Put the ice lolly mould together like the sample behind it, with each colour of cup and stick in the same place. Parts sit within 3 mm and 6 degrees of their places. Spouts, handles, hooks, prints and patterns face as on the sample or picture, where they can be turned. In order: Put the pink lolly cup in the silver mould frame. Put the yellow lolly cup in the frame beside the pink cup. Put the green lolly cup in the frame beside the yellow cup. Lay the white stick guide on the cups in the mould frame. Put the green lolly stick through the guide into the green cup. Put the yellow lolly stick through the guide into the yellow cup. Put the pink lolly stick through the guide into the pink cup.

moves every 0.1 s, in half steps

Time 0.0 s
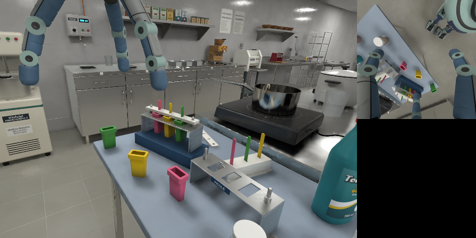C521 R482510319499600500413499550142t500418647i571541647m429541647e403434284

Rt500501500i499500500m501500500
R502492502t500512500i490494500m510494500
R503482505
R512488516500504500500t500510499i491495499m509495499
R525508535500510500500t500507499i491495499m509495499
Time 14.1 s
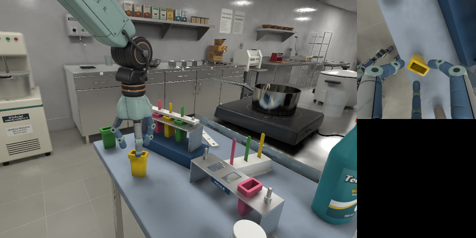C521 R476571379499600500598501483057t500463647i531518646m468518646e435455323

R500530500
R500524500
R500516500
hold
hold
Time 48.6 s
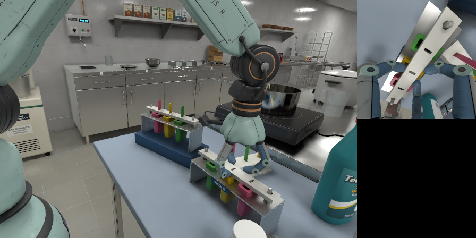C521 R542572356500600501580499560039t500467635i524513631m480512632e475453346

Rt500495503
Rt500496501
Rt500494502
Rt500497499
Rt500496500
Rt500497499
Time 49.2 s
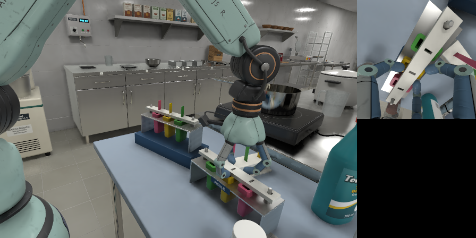C521 R542572356500600501580499560042t500464633i524513631m480512632e475454346

Rt500496500
Rt500497500
Rt500496501
Rt500498500
Rt500497501
Rt500498500
Rt500497501
Rt500498500
Rt500497501
Rt500498501
hold
hold
hold
Rt500497501
Rt500498501
Rt500497501
Rt500498501
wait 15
Rt500499501
Rt500498501
Rt500499501
Rt500498501
hold
R500500500
R500490500
R498478500
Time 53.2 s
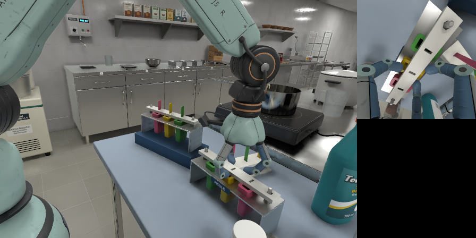C521 R542572356500600501580499560044t500462633i524513631m480512632e474453345

R500462500t500503501i503502501m493504501
R500450500t500507499
R500456500t500506499i503502502m494503501
R500466500
R500484500t500501500
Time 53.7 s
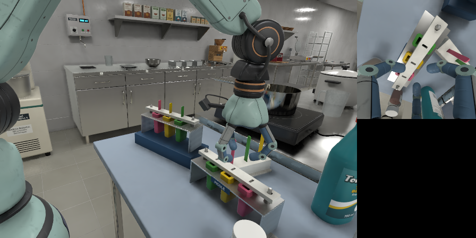C521 R541561356501600502580499560047t500467633i527515633m473516633e469450344

Ri501501500
R500500500
hold
Rm499500500
Rt500495505i504502505m495503505
Rt500483512i517510513m483510513
Rt500465514i532518514m468518514
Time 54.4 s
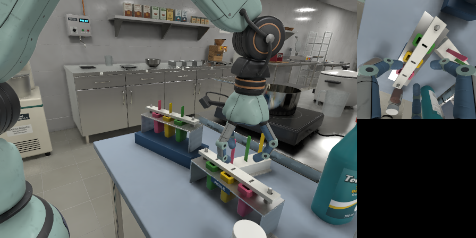C521 R542561356500600502580499560074t500456643i539523643m461523643e469449344

Rt500458508i536521508m464521508
Rm475514501
Rt500485498i512507498m488507498
hold
hold
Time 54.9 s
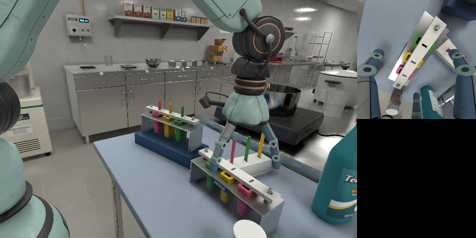C521 R542561356500600502580499560142t500419647i570541647m430541647e469449344

R500494500t500504500i497498500m503498500
R500486500t500513500i490494500m510494500
R503478505500504500500i490494500m510494500
R506474511500508500500t500509499i491495499m509495499
R513474522500514500500t500506499i491495499m509495499
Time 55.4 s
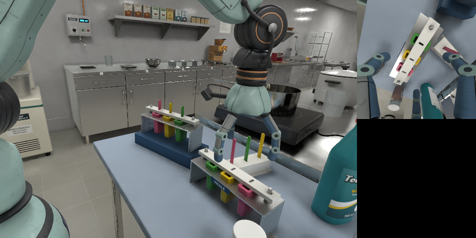C521 R542556358501600502582499557118t500433647i558533647m442533647e467449344

R517476531500520500500t500505500i490494500m509495500
R524478540500528500500t500505500i489494500m510494500
R529480547502534502500t500507500i489494500m511494500
R532484554502536502500t500508500i490494500m510494500
R535486559500538500500t500508500i490494500m510494500
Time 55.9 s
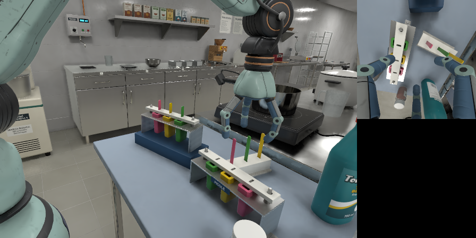C521 R549550370500600501595500531087t500443647i542524647m457525647e471452348

R535490559500540500500t500508500i490494500m510494500
R531494556500540500500t500508500i490494500m510494500
R530502552500536500500t500509500i490494500m511494500
R527508547500530500500t500512500i490494500m511494500
R522514538502526498500t500512500i490494500m511494500
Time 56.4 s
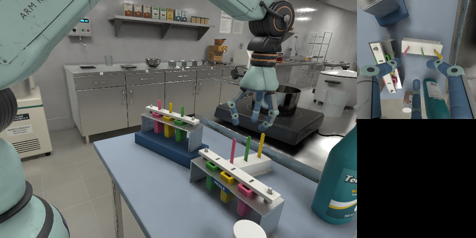C521 R557550384500600500600500498053t500458647i527516647m473516647e479460354

R517520529502520498500t500512500i490494500m511494500
R511526518500512500500t500512500i495497500m505497500
R507526509500506500500t500512500i495497500m505497500
R503522505t500512500
R502516502t500502499i494497498m507496498
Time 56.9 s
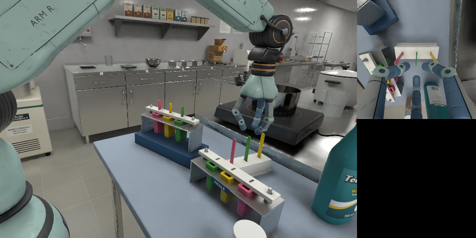C521 R560557388500600501599500490027t500477647i518510647m482510647e482464357

R500512500t500504500i498499500m501499500
R500508500t500504499i495497498m505497498
R500506500500502500500t500511497i489494495m511494495
R500504500t500501500i499499500m501500500
R500504500i505503502m495503502
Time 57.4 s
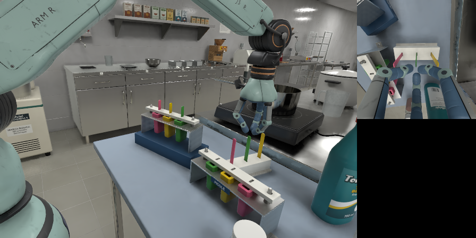C521 R560558388500600501599500489013t500482645i511507644m489507644e483465357

hold
hold
hold
hold
R500510500
R500522500m499500500
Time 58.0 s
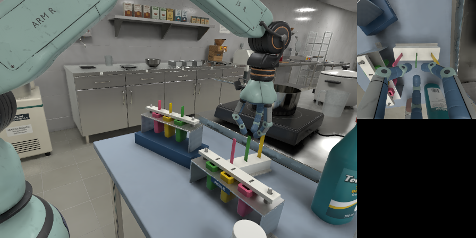C521 R560560388500600501599500489023t500480646i517510646m484510646e483465358

R500530500498498500500
R500530502
R500524502
R500516500
hold
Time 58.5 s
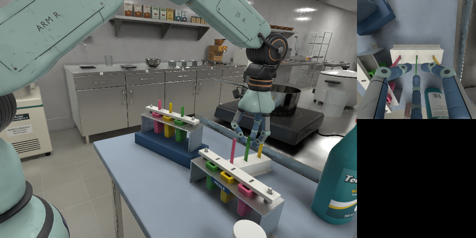C521 R560566388500600500599500490024t500480646i517510646m483510646e485468359

hold
Rt500504500i496498500m504498500
hold
Rt500504500i496498500m504498500
Rt500504500i496498500m504498500
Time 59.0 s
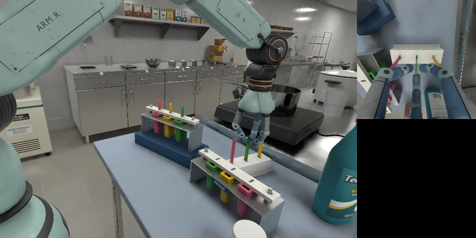C521 R560566388500600500599500490015t500484646i513508646m487508647e485468359

Rt500504500i496498500m504498500
Rt500504500i496498500m504497500
Rt500504500i496497500m504497500
Rt500504500i496497500m505497500
Rt500504500i496497500m505498500
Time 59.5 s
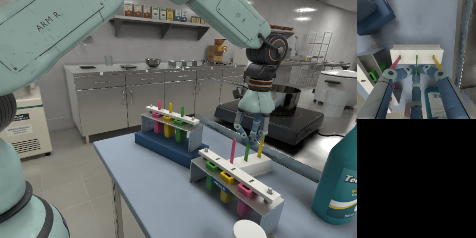C521 R560566388500600500599500490003t500490647i508505647m492504647e485468359

Rt500501500i499499499m502499499
Rt500503498i495497496m505497496
Rt500505497i492496495m507496495
Ri493496496
hold
hold
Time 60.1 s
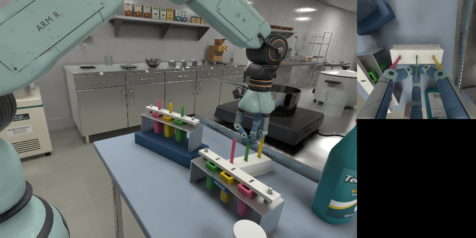C521 R560566388500600500599500490001t500491646i507504646m493504646e485468359

R500484500
R500466500
R498444500
R498430498500502502500
R495408495500508502500
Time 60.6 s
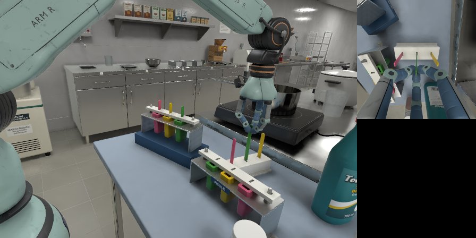C521 R559555388500600500599500489001t500491646i507504646m493504646e482464357

R487398490500516500500
R473396479500536500500
R461406469500554500500
R452430462500566500500
R446454459500572500500
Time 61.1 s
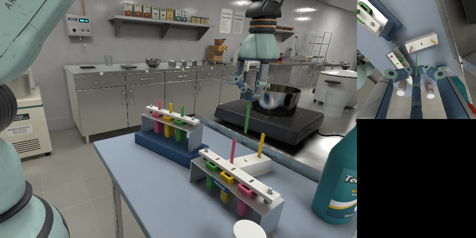C521 R552530382500600500588500453001t500491646i507504646m493504646e470452352

R444472456500576502500
R445484454500578502500
R444498456500578500500
R444512456500576500500
R452532462500566500500
